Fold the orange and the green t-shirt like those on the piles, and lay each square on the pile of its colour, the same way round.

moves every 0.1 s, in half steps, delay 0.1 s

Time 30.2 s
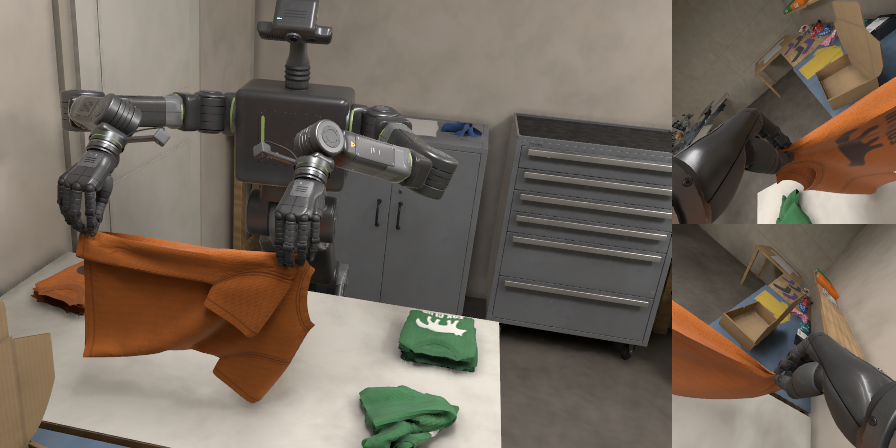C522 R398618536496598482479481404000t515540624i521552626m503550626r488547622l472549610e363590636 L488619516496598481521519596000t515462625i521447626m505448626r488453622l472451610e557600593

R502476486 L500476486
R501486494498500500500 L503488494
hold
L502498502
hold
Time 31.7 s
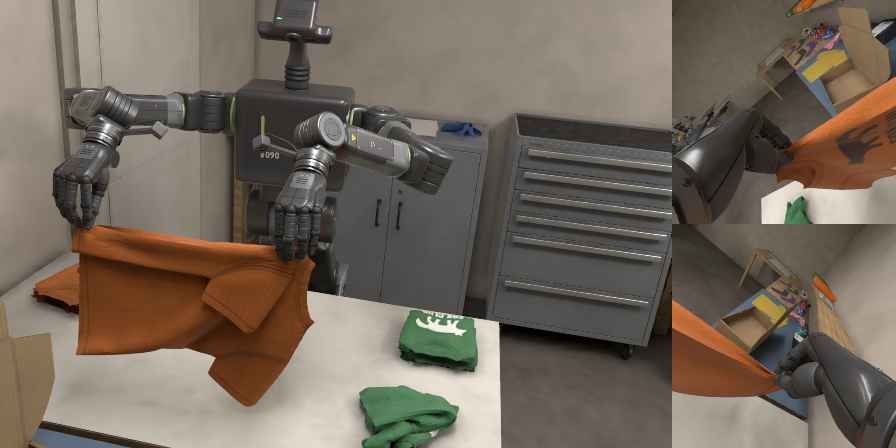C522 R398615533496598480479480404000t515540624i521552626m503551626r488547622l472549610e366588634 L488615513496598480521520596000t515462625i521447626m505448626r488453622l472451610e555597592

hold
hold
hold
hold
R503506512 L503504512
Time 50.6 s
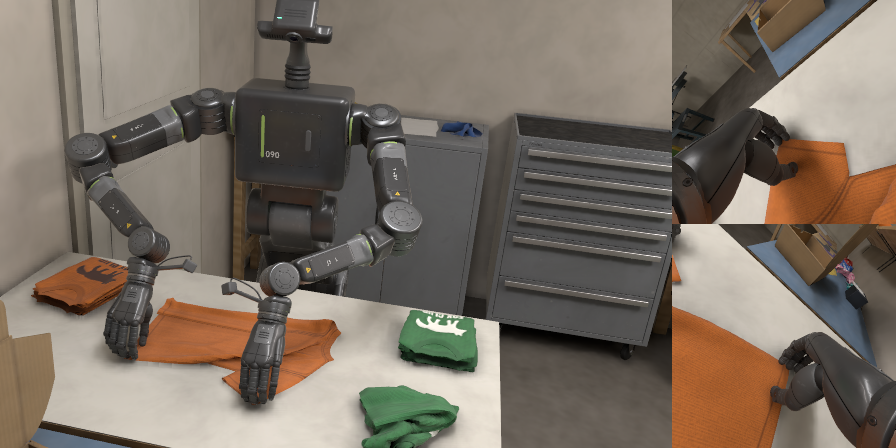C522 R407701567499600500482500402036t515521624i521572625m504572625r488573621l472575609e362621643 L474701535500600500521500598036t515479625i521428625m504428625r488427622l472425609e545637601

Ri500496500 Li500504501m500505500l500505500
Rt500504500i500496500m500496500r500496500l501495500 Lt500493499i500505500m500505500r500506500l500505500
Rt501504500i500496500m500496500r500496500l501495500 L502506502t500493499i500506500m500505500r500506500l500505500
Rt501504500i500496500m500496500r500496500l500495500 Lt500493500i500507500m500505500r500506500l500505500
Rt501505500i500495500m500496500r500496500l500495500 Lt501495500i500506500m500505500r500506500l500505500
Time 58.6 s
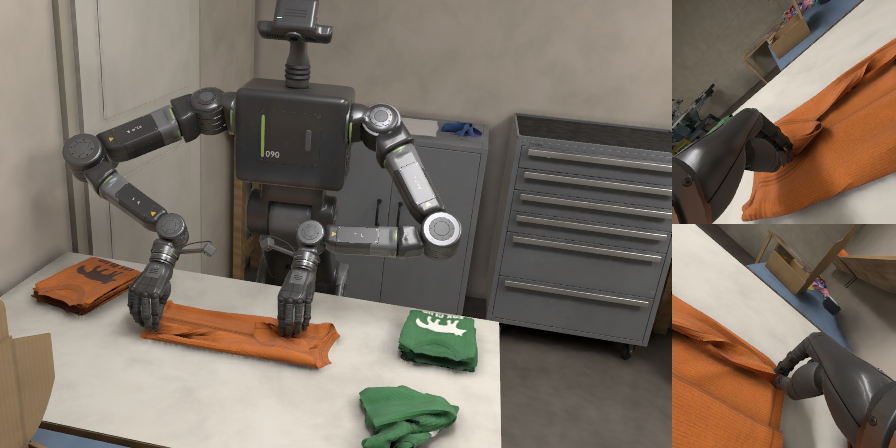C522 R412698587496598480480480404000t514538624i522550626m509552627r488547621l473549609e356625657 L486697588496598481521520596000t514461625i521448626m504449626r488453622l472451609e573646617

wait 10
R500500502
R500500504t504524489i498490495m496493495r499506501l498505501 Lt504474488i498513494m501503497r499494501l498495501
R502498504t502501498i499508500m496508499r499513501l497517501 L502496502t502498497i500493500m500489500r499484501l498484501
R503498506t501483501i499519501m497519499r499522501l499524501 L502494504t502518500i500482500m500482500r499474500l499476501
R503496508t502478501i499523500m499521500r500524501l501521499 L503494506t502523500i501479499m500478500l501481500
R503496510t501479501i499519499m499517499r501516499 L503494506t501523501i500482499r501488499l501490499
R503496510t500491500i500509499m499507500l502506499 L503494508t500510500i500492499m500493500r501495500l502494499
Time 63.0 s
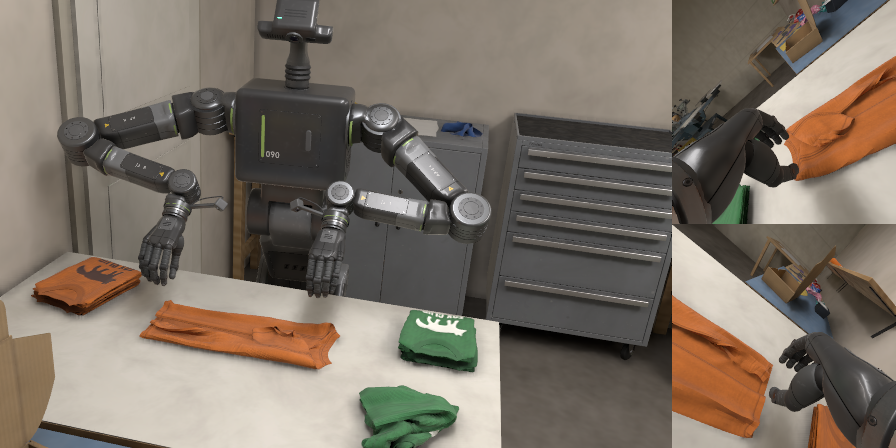C522 R416676604496598480480480404041t515519624i521575625m504575625r488575621l473577609e350617665 L502675598496598481521520596040t515481625i521426625m504426625r487425622l473424610e588635620

R489500491502486500500t501514497i500493499m500496499 L492500499502512500500t501484497i500507499m500504499r500503500
R480498486504478502500t500501500i500499500m500499500 L488498499502518498500t500498500i500501500m500501500
R478498485504474502500t500510498i500495499m500496499 L482498500504524498500t501490498i500505499m500504499
R476500481506468501500t499495501i500501500m500499500 L478500501504528498500t499507501i500499500m500500501
R476502481506466501500t499496501i500500501 L474500501504530498500
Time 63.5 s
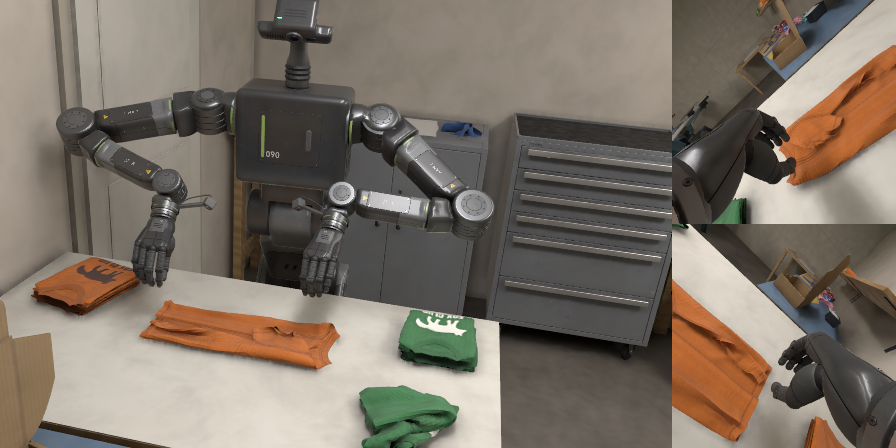C522 R412677601498598483496483402027t516529623i521569625m504570625r488571621l473573609e348612671 L499675598494598484535517592025t516470623i521431625m504430625r487428622l473427610e589633620

R476500481506466501500i500502501 L470500504506532497500i500498501
R479500480506466499500 L466502504506532497500t500503501
R481500480506464499500 L462502503504532498500e485484478
R484502482506464501500 L460502505504532498500m500500499
R486502484504464502500 L458500503506530497500
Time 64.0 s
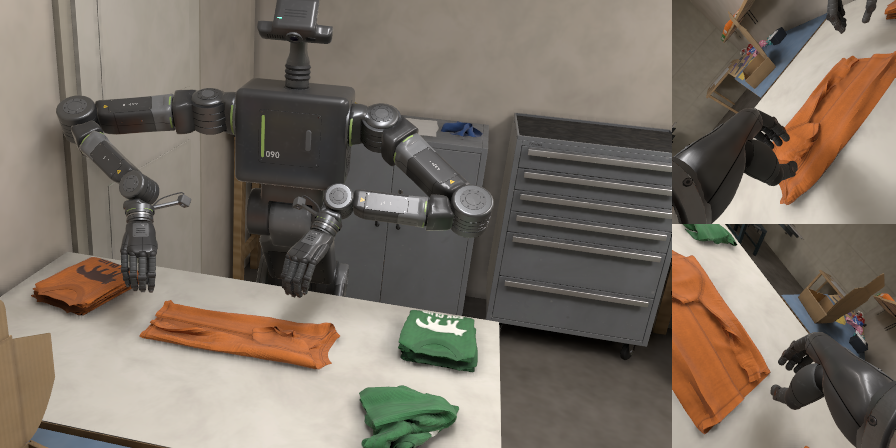C522 R406677596502599489528488405033t515523624i521571625m504570625r488571621l473573609e346606677 L490676599493599489560513579033t515477624i521429625m504429626r487428622l473427610e588630616

R490502483504466502500 L458502505506530497500
R492502485506466501500 L456502505506532497500
R496502486506464501500e503482473 L454504506504532498500
R498502486504466502500 L450504506502532498500
R500504486502468502500 L447504510502534498500
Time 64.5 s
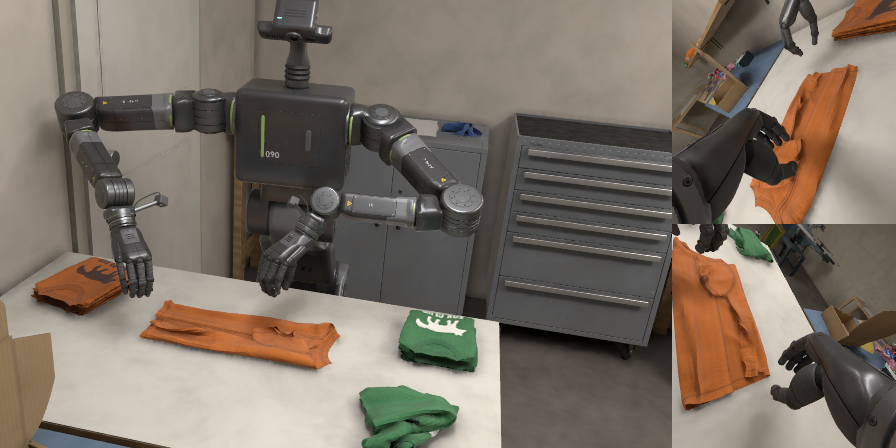C522 R403678592504600494556493417033t515523624i521571625m504570625r488571621l473573609e346603674 L478677601494600495580508559033t515477625i521429625m504429625r487428622l473427610e580627609

R503506490502468504500 L441506513502534498500
R505506489502468504500 L435506516502536498500e439488465
R505508489502468504500 L430508519502536496500e429486462
R507510489502468502500 L428510519500534496500e423488467
R509510489502468502500 L426514519500534498500
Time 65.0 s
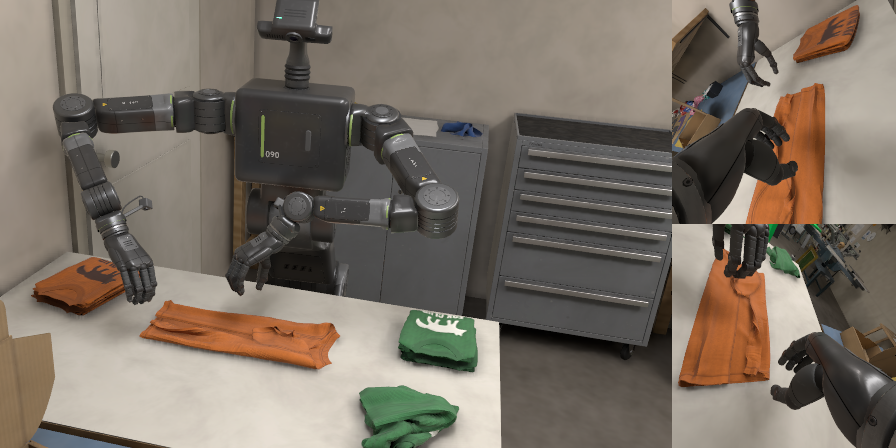C522 R404680589503600497575496434033t515523624i521571625m504570625r488571621l473573609e347602666 L463679604497600498594504534033t515477625i521429625m504429625r487428622l473427610e565625600

R509508489500468502500 L426514521502534498500
R509512493500470502500 L426514521502534498500
R511514495500470504500 L424514521500534498500
R512514497502470504500 L424516519500534498500
R512516499502472502500 L426520519500532498500
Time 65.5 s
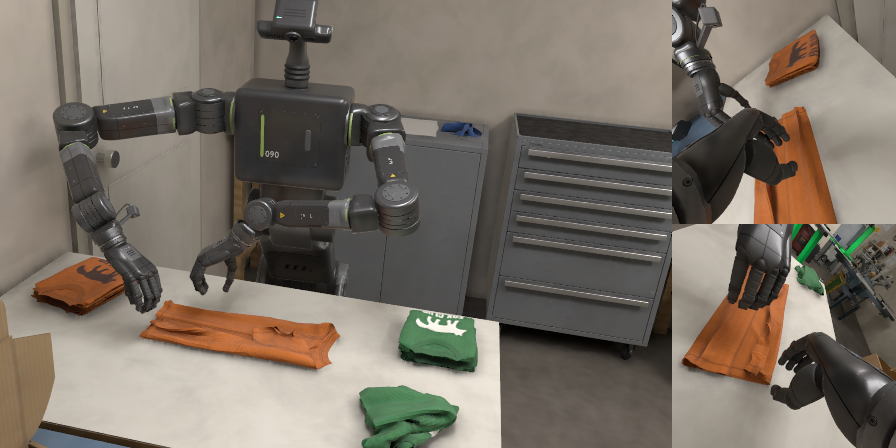C522 R405684587501600499590498457033t515523624i521571625m504570625r488571621l473573609e350606658 L443684609499600499600501503033t515477625i521429625m504429625r487428622l473427610e543623595

R514522498500478502500 L427524517500524500500e416502504
R518528500500484502500 L431530516500516502500e421510510
R520530500500488500500 L439530515500512502500e431518516
R520528500500490500500 L447528512500510500500e444532523
R516522500500492500500 L461520509500508500500e460536523
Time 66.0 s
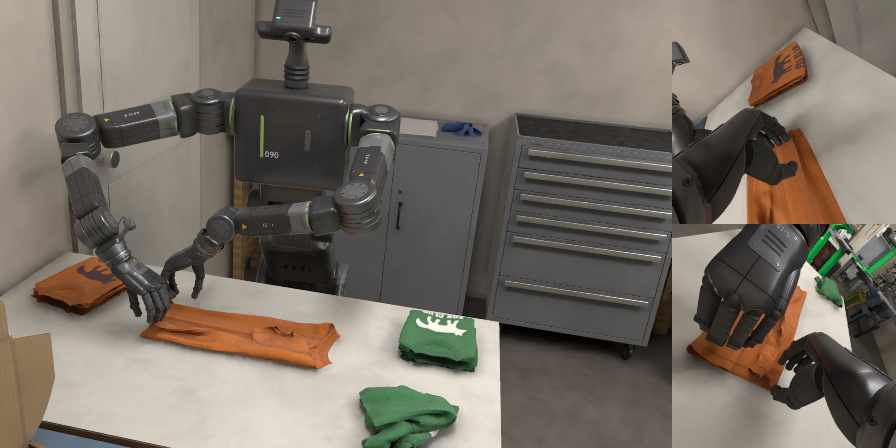C522 R409692586500600501597500476033t515523624i521571625m504570625r488571621l473573609e354610651 L422692614500600500598500482033t515477625i521429625m504429625r487428622l473427610e522624596

R512516501 L475514507e474530517
R508506501498498500500 L489506505
L496500502498500502500
hold
L502498502
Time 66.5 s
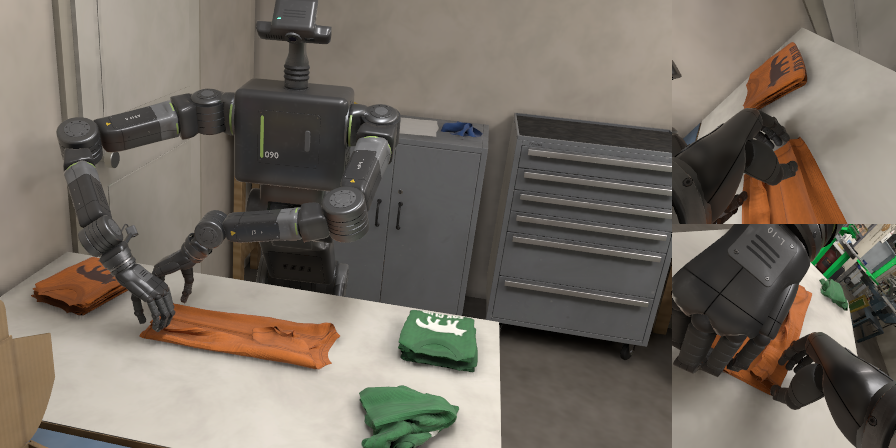C522 R411695586500600500598500479033t515523624i521571625m504570625r488571621l473573609e356613649 L417694614500600500598500479033t515477625i521429625m504429625r487428622l473427610e516630600

hold
R502502502 L502504502
R504512502 L502514502
R504520502 L500522502
R504522502 L500524502502500500500
R504518502 L500518502
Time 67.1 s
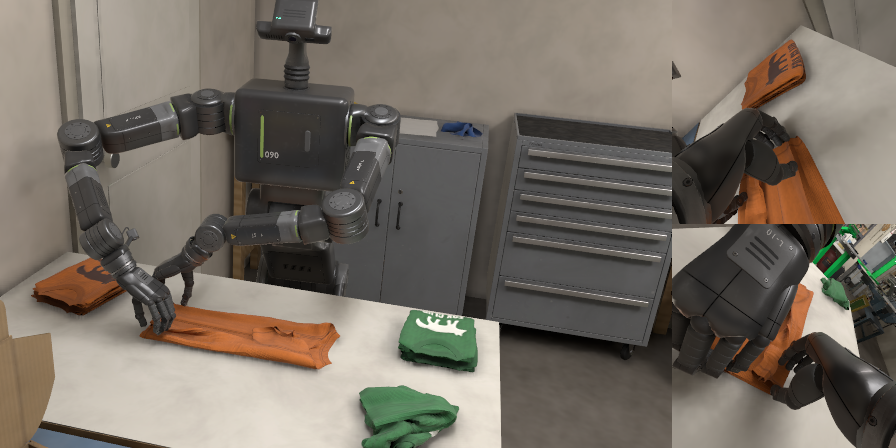C522 R412697586500600500598500479033t515523624i521571625m504570625r488571621l473573609e356614649 L417697615500600500598500479033t515477625i521429625m504429625r487428622l473427610e516631601

R504512502 L502512502
R504506502 L502508504
R502504502
Rm500501501 L502504502m500500501
R500504502
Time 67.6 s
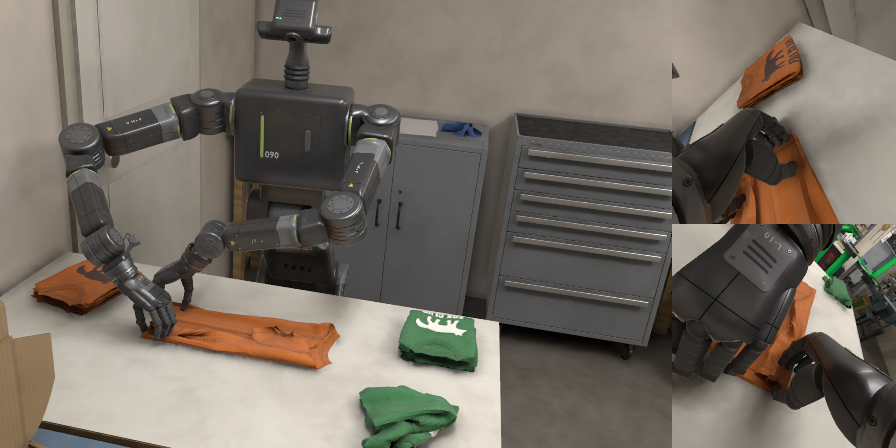C522 R412700586501600500598499479032t515523624i521570625m504570625r488571621l473573609e357616648 L417701615500600500598500479033t515477625i521430625m504429625r487428622l473427610e515633602

hold
L504504502
Li500499500
Ri500502501m501501500 Lm501499501
hold
Lm501498501
Ri500503500m500501500 Lm500498501
Lt500499499
Rt500502500i500499500m499499500r500499500l500499500 Lt500497500i500501500m500500501r500502500
Rt500505500i500496500m499495500r500496500l500496500 Lt500495500i500505500m500504500r500505500l500504500
R502506504 Lm500505500
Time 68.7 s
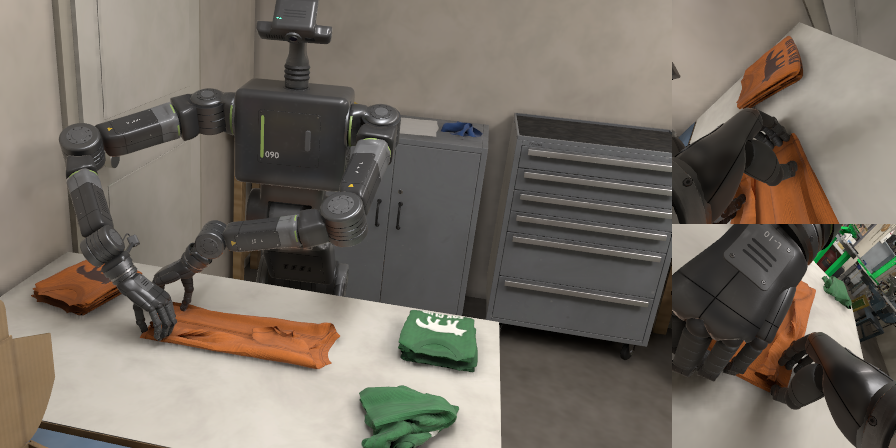C522 R412700586501600500598499479033t515523624i521570625m504571625r488571621l473573609e357616648 L417701615499600500598501479032t515477624i521429625m504430625r487429622l473427610e515633602

R500506502t500505500i500496500m500495500r500496500l500495500 Lt500495500i500505500m500505500r500505500
Rt500505500i500496500m500495500r500496500l500495500 Lt500495500i500505500m500504500r500505500l500505500
Ri500496500m500495500r500496500l500495500 L502504500500500498500t500495500i500505500m500504501r500505500l500505500
Rt500504500i500495500m500495500r500496500l500495500 Lt500494500i500505500m500504501r500505500l500506500
Rt500505500i500495500m500495500r500496500l500495500 L504506500t501494500i500505500m500504501r500505500l500506500
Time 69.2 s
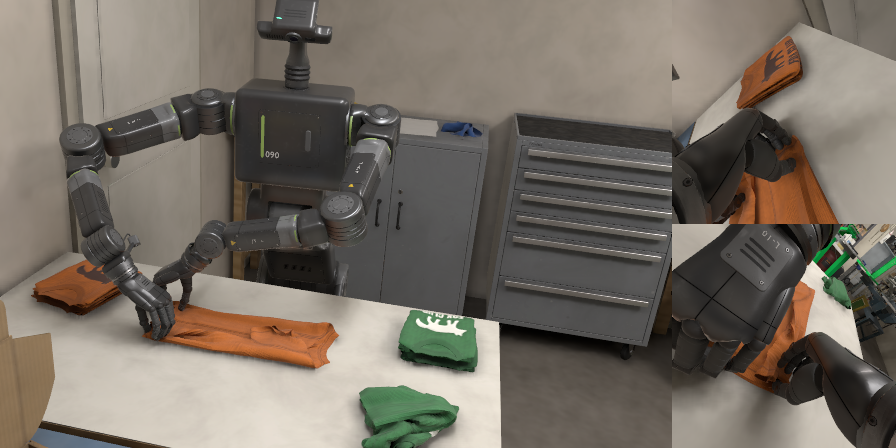C522 R412700585501600500598499479019t515531625i521565625m504563625r488564621l473565609e357616648 L416701615500600500598500479019t514471625i521438625m504437625r487437622l473434610e515633602

Ri500495500m500495500r500496500l500495500 Lt501493499i500505500m500505500r500505500l500506500
R498506504t500505500i500495500m500495500r500496500l500494500 Lt500493499i500505500m500505500r500505500l500506500
Rt500505500i500494500m500495500r500496500l500494500 L504504500t500493499i500506500m500505500r500505500l500506499
Rt500505500i500494500m500495500r500496500l500494500 Li500506500m500504501r500505500l500506499
Rt500506500i500493500m500494500r500496500l500494500 Lt500494500i500506500m500504501r500505500l500506500
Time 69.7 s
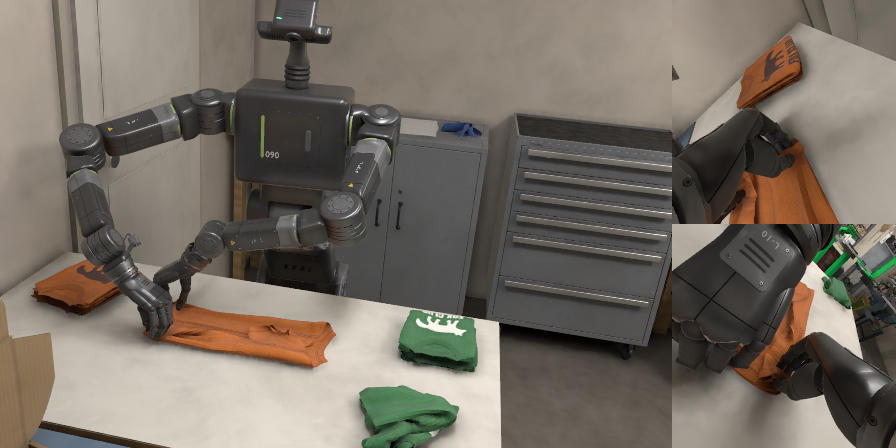C522 R413700585501600500598499479006t515537625i521560626m504556626r488558621l472557610e357616648 L416701615500600500598500479006t515465625i521444626m504444625r487445622l472443609e515633602

R497506504t500506499i500498499m500494499r500496500l500494500 Lt500493500i500507499m500505500r500506500
Rt500508499m500493499r500495500l500495500 Lt500495498m500502499r500506500l500505500
Rt500507499i500498499m501495499r500495500 Lt502480492i499512495m500507497
R498504502t501514495i499490497m501495497r500493500 Lt503467485i498519492m500510495
R498506502t503526488i499483495m501492495 Lt504461481i497522490m501512495
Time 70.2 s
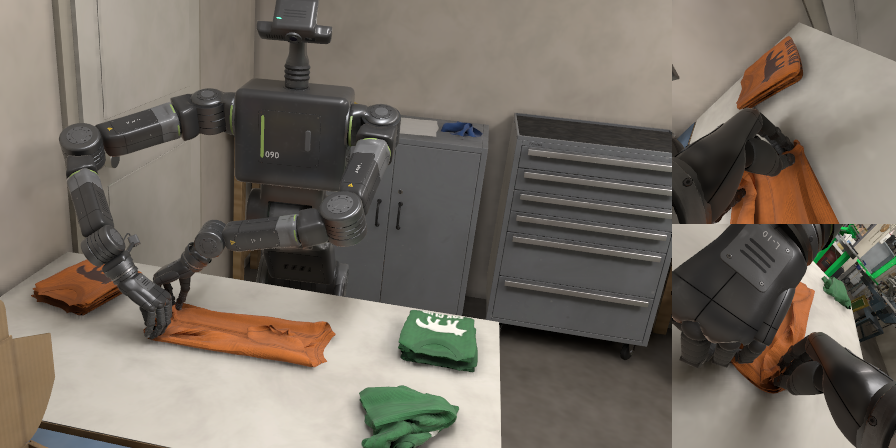C522 R412700586501600499598499479002t515539626i521558626m504553627r488551622l472549610e357616648 L416701615500600500598500479002t515465625i521448626m504447625r487452622l472451609e515633602

Rt504536480i498478491m501488493
hold
Rt504535482 L504506500
hold
Ri494485493
hold
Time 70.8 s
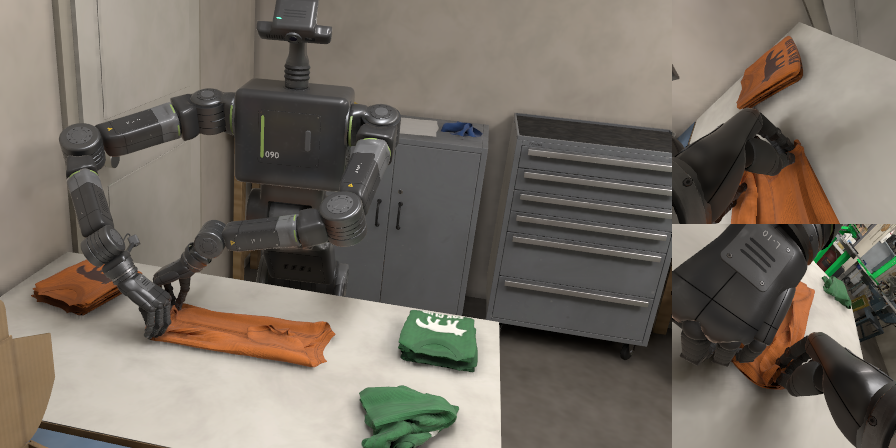C522 R412700585501600500598499479000t515543624i526551625m504554626r488547621l472549610e357616648 L416701615500600500598500479001t516464625i522449626m505448625r487452622l472451609e515633602

L506504499
Ri492487494
L504506500
hold
Ri495484492
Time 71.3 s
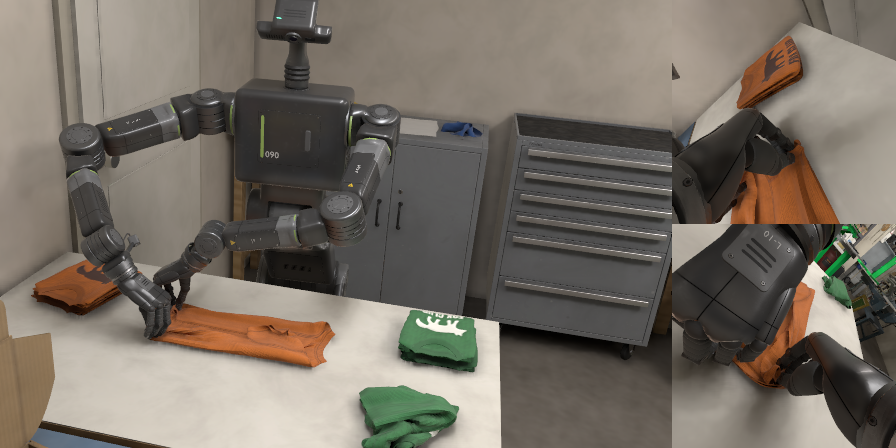C522 R412700586501600500598499479000t513544624i525551625m503554627r488547621l472549610e357616648 L416701615500600500598500479001t516464625i522449626m505448625r487452622l472451609e515633602

R500506502
L504504500
hold
hold
R502496502502500502500 L506494499
R506484501 L510482499e510504499
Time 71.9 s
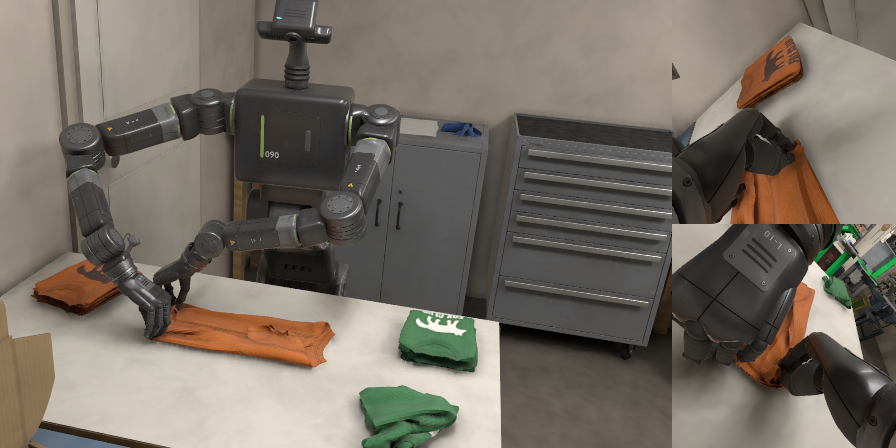C522 R412700586501600500598499479000t511544623i521552625m503555627r488547621l472549610e357616648 L416701615500600500598500479001t516464625i522449626m505448625r487452622l472451609e515633602

R510468499 L512468499e516508500
R516454498 L516456500e520508500
R522448497500498502500 L520448498e522504497
R526448497 L526446497e525494491
R532448494 L530448496e527484487
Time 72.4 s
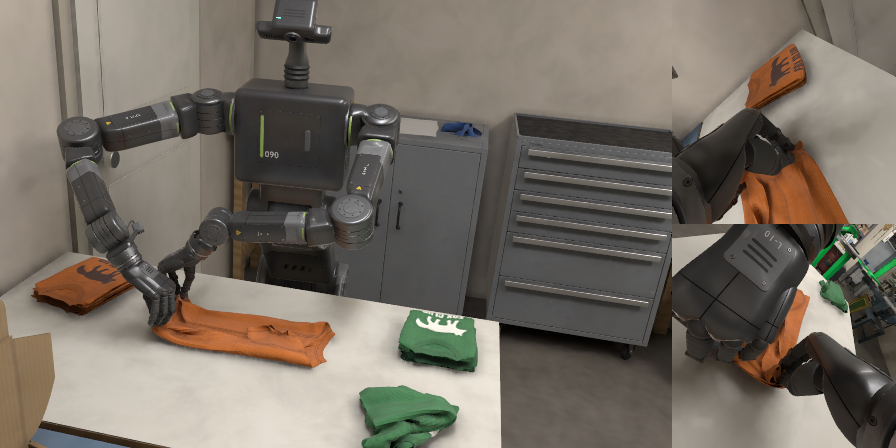C522 R415691585499600501598501480000t511544623i521552625m503555627r488547621l472549610e356612648 L420691614500600500598500479001t516464625i522449626m505448626r487452622l472451609e520634601

R535452494 L534450494
R539456493 L537454493
R541458493 L541458493
R545460492 L545462490
R549464492 L549466490
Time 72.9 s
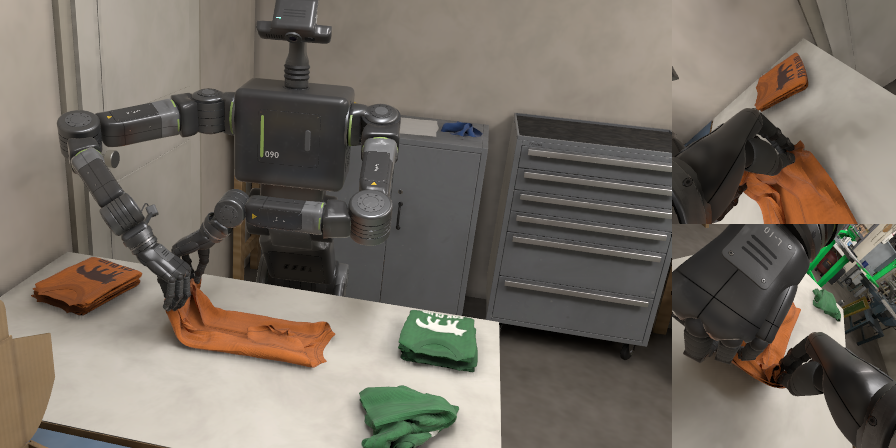C522 R425679583499600501598501480000t511544623i521552625m503555627r488547621l472549610e358607644 L429679612500600500598500479001t516464625i522449626m505448626r487452622l472451609e529630597

R551470492 L551470492
R553474490e520484469 L553474492
R555476489e524484467 L553476490
R555478489e524488469 L553478490
R555482491e526492469 L555480489
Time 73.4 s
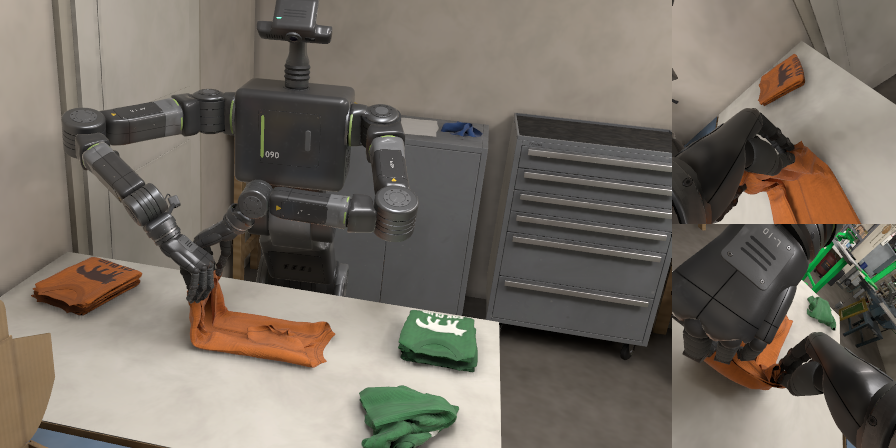C522 R437673580499600501598501480000t511544623i521552625m503555627r488547621l472549610e363603636 L441673609500600500598500479001t516464625i522450626m505448626r487452622l472451609e542626596

R555484491e530492466 L557484491
R557486489e532494466 L557488489
R557490489e536498465 L557492489
R557498489e536498467 L557498489
R557504491e538500467 L557502491
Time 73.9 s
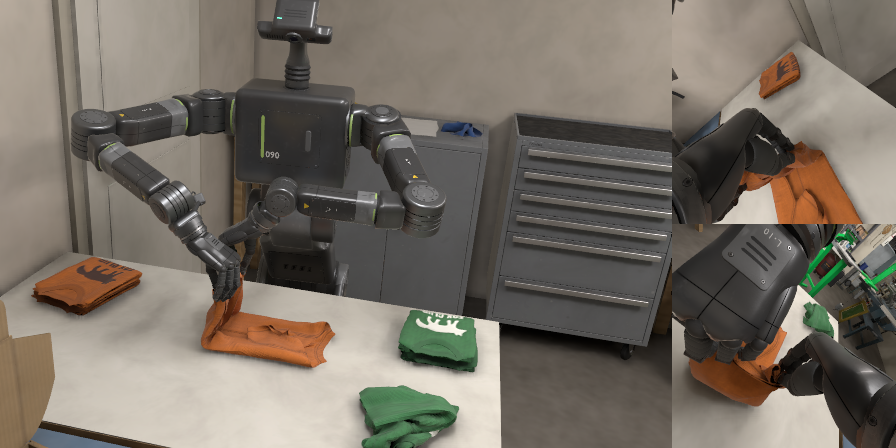C522 R453670577499600501598501480000t511544623i521552625m503555627r488547621l472549610e371601628 L457669606500600500598500479001t516464625i522450626m505448626r487452622l472451609e556623597

R555512491e539506469 L555512491
R555516491e543510469 L553516490
R551520492e541512473 L553520490
R551524492e541514475 L551524492
R549526492e542516477 L549526492
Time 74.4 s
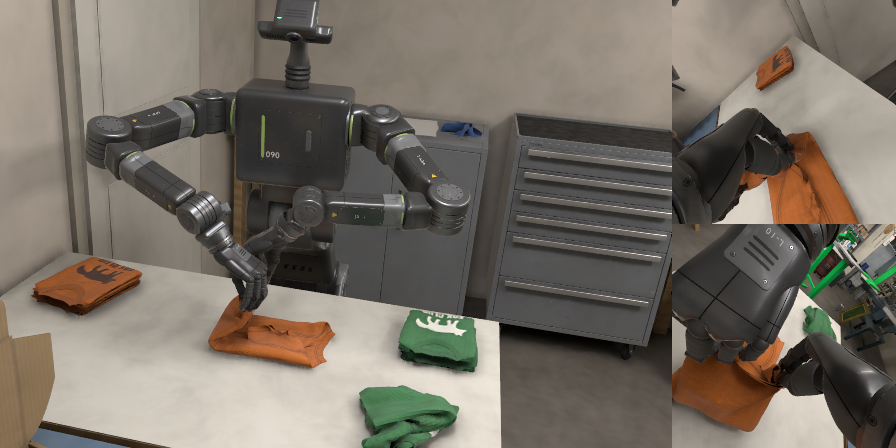C522 R467674574499600501598501480000t511544623i521552625m503555627r488547621l472549610e382603620 L471674603500600500598500479001t516464625i522450626m505448626r487452622l472451609e570623602

R547528492e544518477 L547528492
R547528492 L547530492
R545532492 L547530492
R543534493 L545532490
R541536493 L541536491
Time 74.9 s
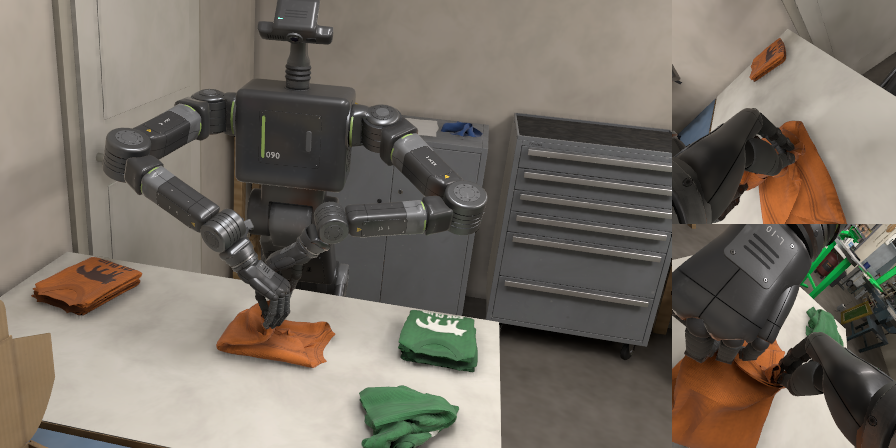C522 R478681572499600501598501480000t511544623i521552625m503555627r488547621l472549610e393608614 L483681601500600500598500479001t516464625i522450626m505448626r487452622l472451609e581624609

R537540493 L537540493
R534542494 L534542494
R526540497 L528542497e514504514
R520536498 L522538497
R514528498 L514528498
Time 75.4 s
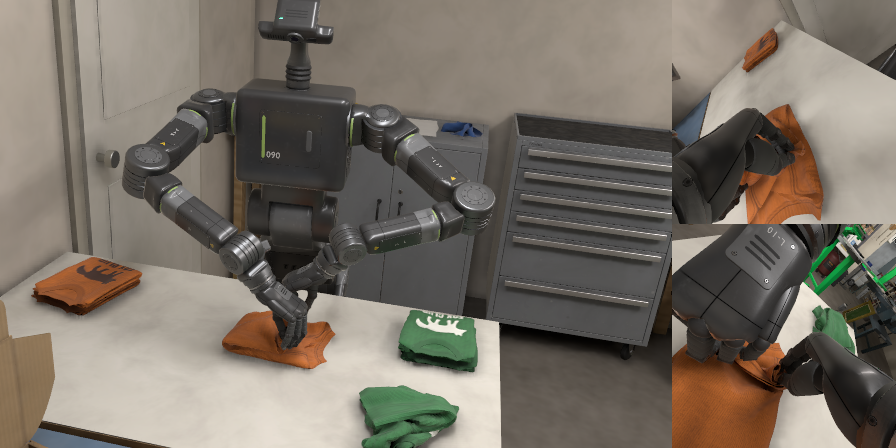C522 R488693570499600501598501480000t511544623i521553625m503555627r488547621l472549610e403616611 L493692598500600500598500479001t516464625i522450626m505448626r487452622l472451609e587626614

R508520499 L508520501
R502508502 L502510500
R498502502
L498498502
hold
hold
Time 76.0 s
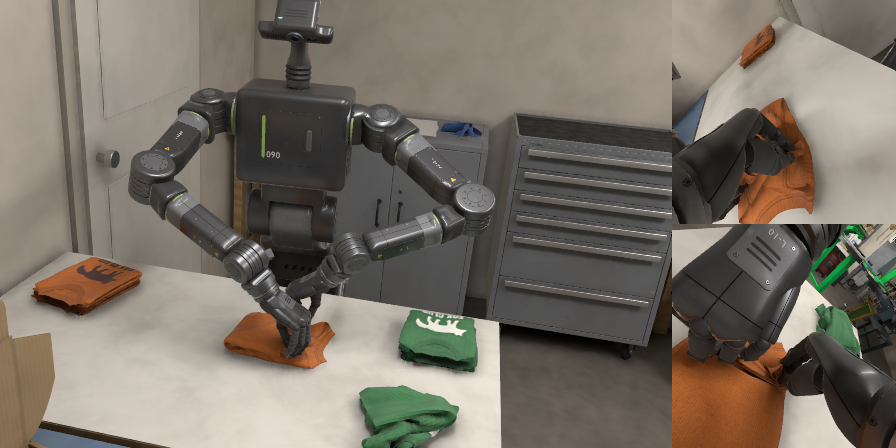C522 R490697569499600501598501480000t511544623i521553625m503555627r488547621l472549610e407619611 L495696598500600500598500479001t516464625i522450626m505448626r487452622l472451609e588628615

hold
hold
hold
L496498502
R496498502
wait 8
L498498502
Li497520491
Rt507520490i499490495m501492495r499506501l499505501 L498496502t502472488i498511496m499504497r500495500l499495501
R498496502t505496499i500507500m501507498r499514501l498514501e502492498 Lt500495497i499493500m499490499r500487501l498483502
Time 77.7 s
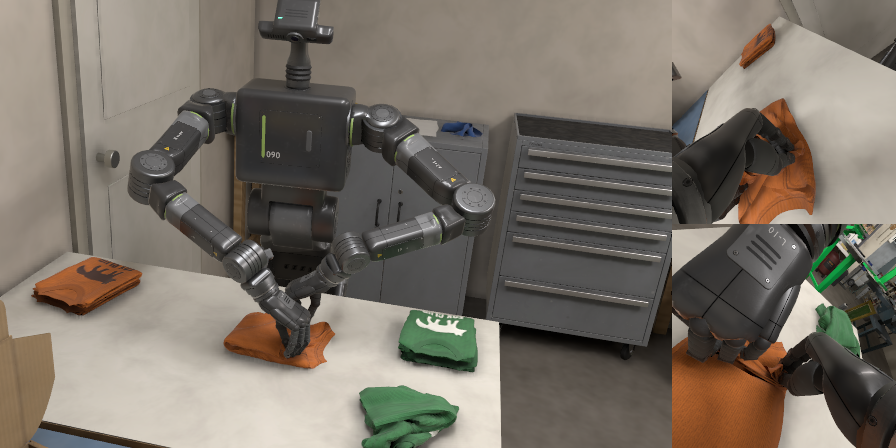C522 R490697569499600501598501480000t511544623i521553625m503555627r488547622l472549610e406619611 L495696598500600500598500479001t515464625i521449626m505448626r487453622l472451609e587628615

R498494502t504478501i500516500m501520500r500522501l500522501 L498494500t500515500i500481501m499483500r499477501l500476501
R500492500t504473502i500521500m501517499r500524501l501521499 L498494500t499520500i499478499m500479500r500477501
R500496502t502472501i500518500m501513499r501514499l502513499 Lt500521500i499481498m500485500r501485499l502491499
Rt501481500i500509500r500507499l502506499 Lt500509500i500491499m500493500l501494499
R498498502t501487499i500502500l501504499 Lt500501500i500498500r500498499
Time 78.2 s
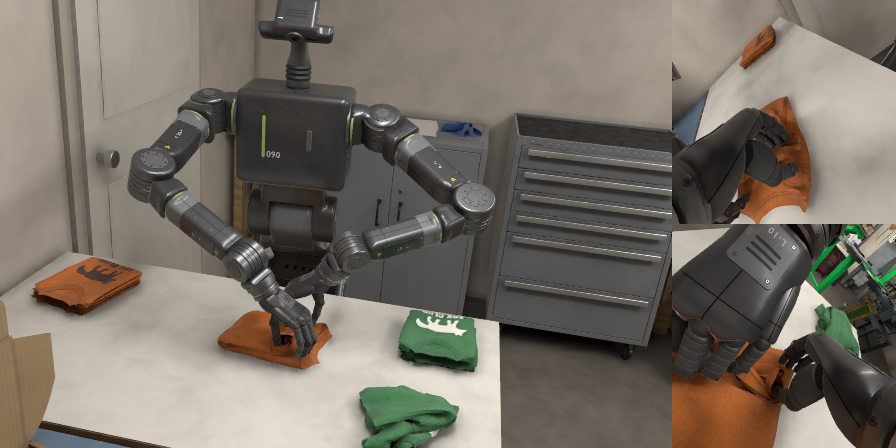C522 R490696569499600501598501480041t515518624i521575625m504574625r487573622l472574610e407618611 L495695598500600500598500479040t515481624i521426625m504426625r487427622l472427610e587627615

Rt501493499i500499500
Rt500498499m500499500
Rt500501500
Rt500503501
Rt500505501
Rt500506501
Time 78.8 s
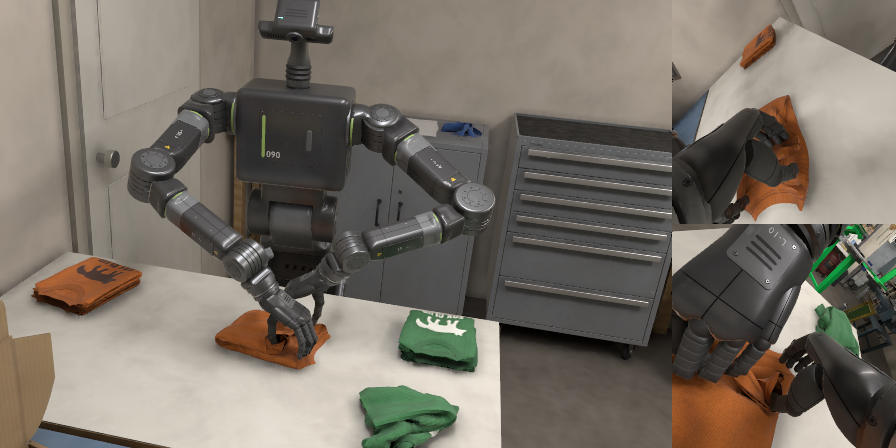C522 R490696569499600501598501480049t516511623i521575625m504574625r487574622l473577609e407618611 L494695598500600500598500479040t515481625i521426626m504425625r487425622l472424610e587627615

Rt499506501
hold
hold
Rt500501500
hold
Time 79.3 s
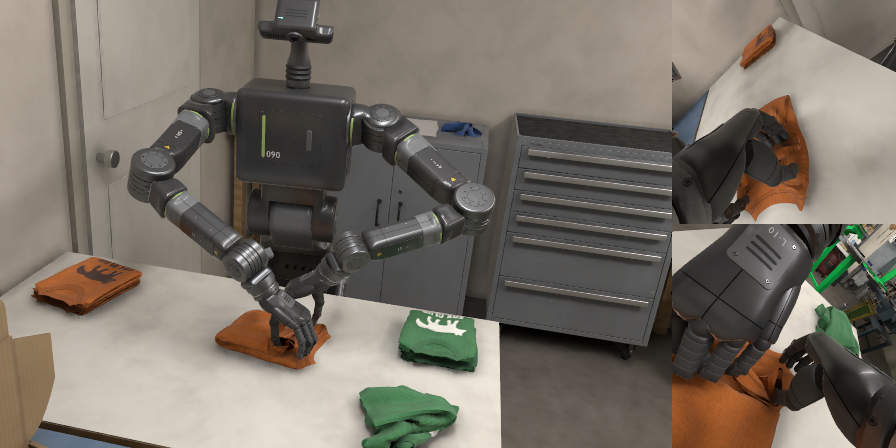C522 R490696569499600501598501480041t515519625i521575625m504574625r487574622l473577609e407618611 L494695598500600500598500479040t515481625i521426626m504425625r487425622l472424610e587627615

hold
R506498501 L506498501
R514496498 L514498500
R526496497 L524498497
R532496496 L532498494
R536496496 L537498493
R537494493 L537496493
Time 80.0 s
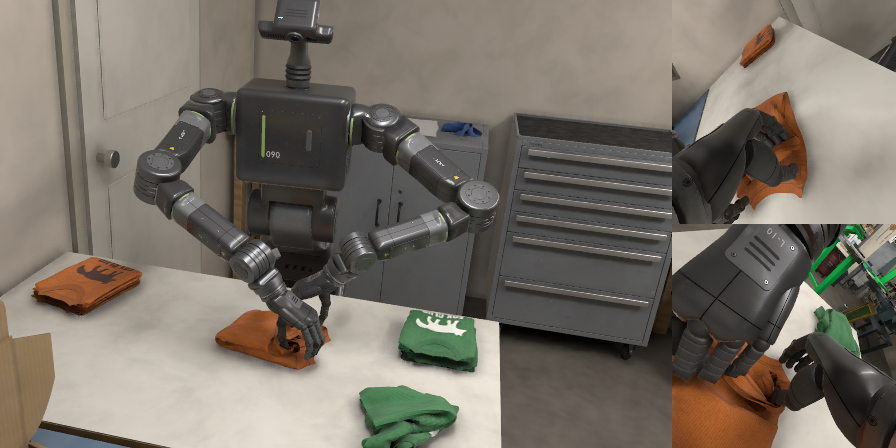C522 R495696568499600501598501480040t515519625i521575625m504574625r487574622l473577609e411619610 L499695597500600500598500479040t515481625i521426626m504425625r487425622l472424610e591626617

R539492493 L537494493
R537490493 L537492493
R534484494 L536488496
R528478497 L532482496
R522468497 L526474497
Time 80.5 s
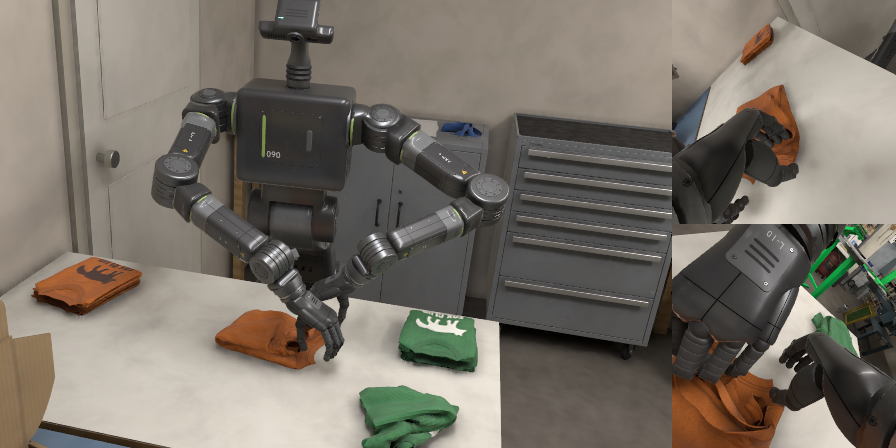C522 R505694566499600501598501480040t515519625i521575625m504574625r487574622l473577609e420620609 L509694595500600500598500479040t515481625i521426626m504425625r487425622l472424610e597623622

R516460498 L520470498
R508460499500504500500e500486496 L520470498500496498500
R504462500500508500500e494482497 L524468497500492500500
R496464500500514498500 L528466495500486500500
R490464501500516498500 L528466495500482500500
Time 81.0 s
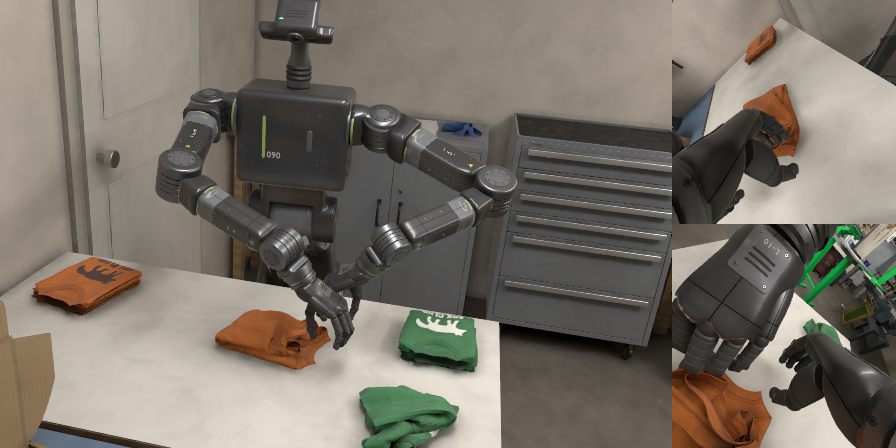C522 R509686565499600501597501477040t515519625i521575625m504574625r487574622l473577609e422616608 L516687594500600500598500482040t515481625i521426626m504425625r487425622l472424610e601619626

R482468502500518500500 L528470495500480500500
R478468503500518500500 L528470495500480500500
R472470501498520500500 L527470493500480500500
R468472502500518500500 L525472493500480498500
R464474502500518500500 L525474491500480498500
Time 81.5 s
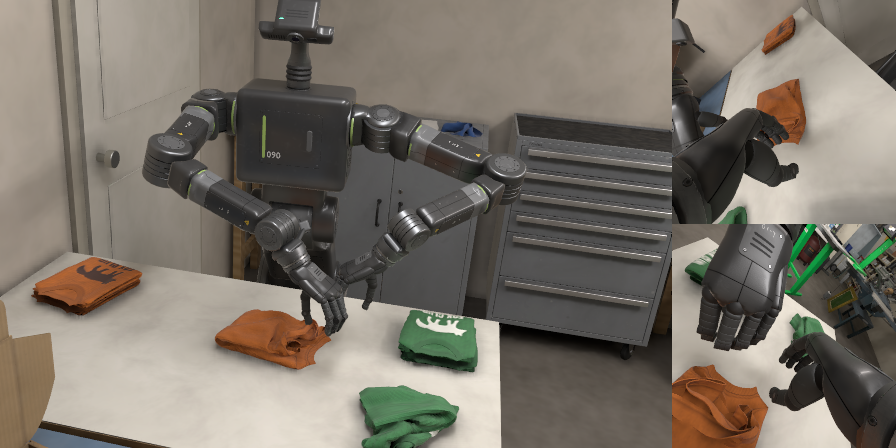C522 R505678565500600501592501462040t515519625i521575625m504574625r487574622l473577609e415607607 L524679592500600500600500499040t515481625i521426626m504425625r487425622l472424610e607613634

R462478505500516500500e470462504 L525476491500482500500
R460480505500514500500e468468506 L521478493500484500500
R458482503500514500500e465474508 L521480493498484500500
R460486505500512500500 L519482494498486500500
R458486505500512500500 L519482494500488500500
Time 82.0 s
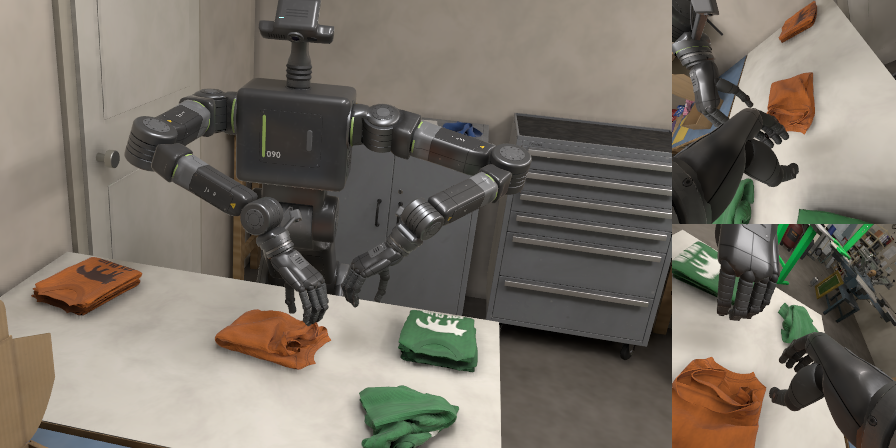C522 R496673566500600501587500450040t515519625i521575625m504574625r487574622l473577609e406599608 L530674589500600500599500514040t515481625i521426626m504425625r487425622l472424610e611608639

R458488503500512500500 L515482494500488500500
R458490503500510500500 L515484494500488500500
R462492505500508500500 L514488496500490500500
R466492506500508500500 L512488497500492500500
R472494503 L508490497500494498500
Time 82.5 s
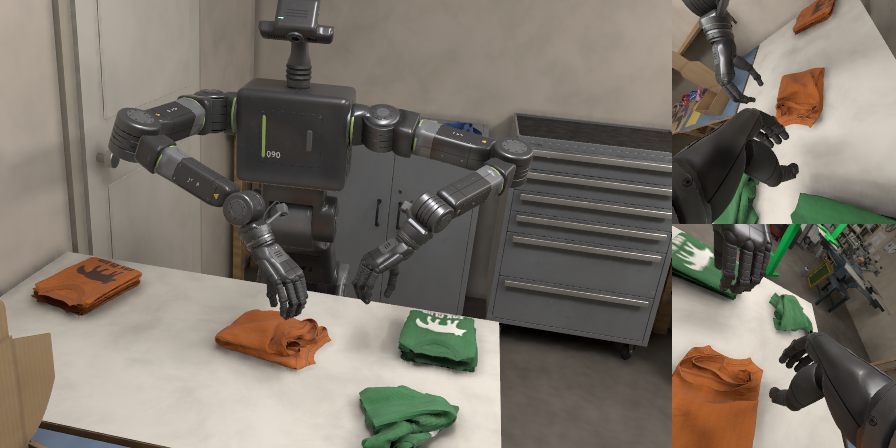C522 R485670566500600500581500441040t515519625i521575625m504574625r487574622l473577609e398596611 L535670587500600500597500526040t515481625i521426626m504425625r487425622l472424610e613606643

R482496502500504500500 L504492500500496498500
R490498501 L502496500
R496498502
hold
hold
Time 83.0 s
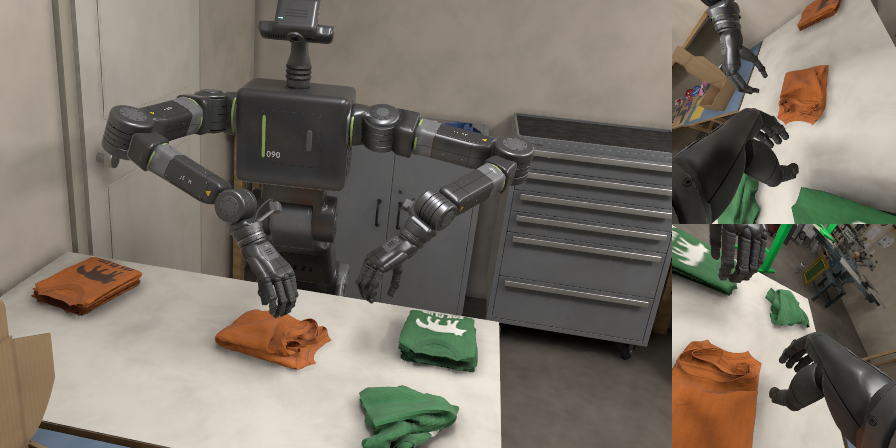C522 R481670566500600500578500438040t515519625i521575625m504574625r487574622l473577609e394595613 L537669586500600500596500529040t515481625i521426626m504425625r487425622l472424610e614605644

B497502500
B487507500
B473513500
B461519500
B453523500
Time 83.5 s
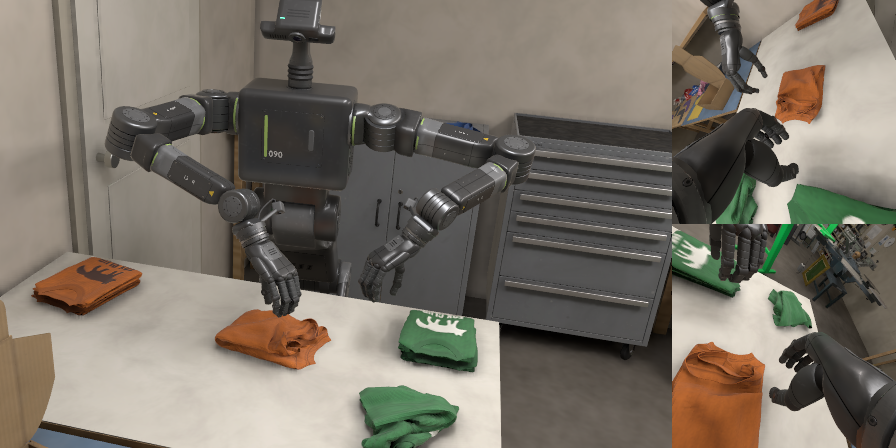C522 R483670570501600501578500438040t515519625i521575625m504574625r487574622l473577609e398595618 L539670590501600501596499529040t515481625i521426626m504425625r487425622l472424610e617605650

B449525500
B451524500
B458521500
B469516500
B483509500
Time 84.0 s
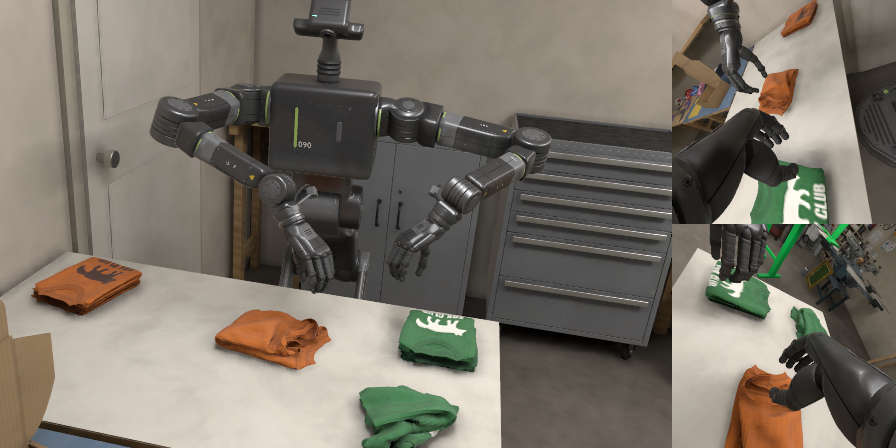C522 R501669596500600500579500438040t515519625i521575625m504574625r487574622l473577609e414595641 L557669616500600500596500529040t515481625i521426626m504425625r487425622l472424610e633605673

hold
hold
hold
L500498504
hold
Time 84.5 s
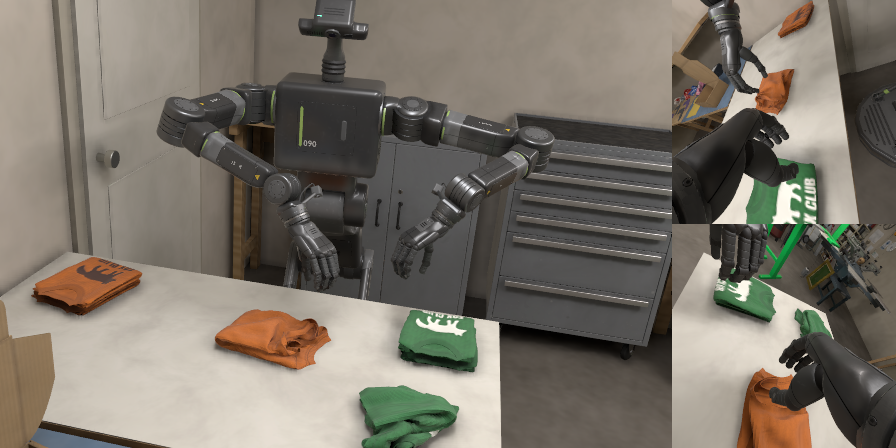C522 R502670598500600501578500438040t515519625i521575625m504574625r487574622l473577609e416595645 L558669618501600500596499529040t515481625i521426626m504425625r487425622l472424610e636605676

hold
hold
hold
hold
hold
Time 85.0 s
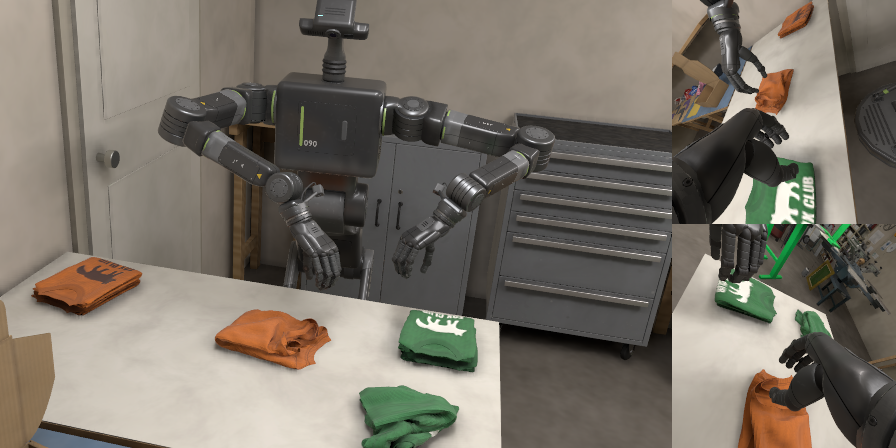C522 R503669599500600500579500438040t515519625i521575625m504574625r487574622l473577609e416595645 L559669619500600500596500529040t515481625i521426626m504425625r487425622l472424610e636605677

R494498501500506500500
R490496499500514500500
R485496496500522500500
R481498494500526500500
R477498493500530500500
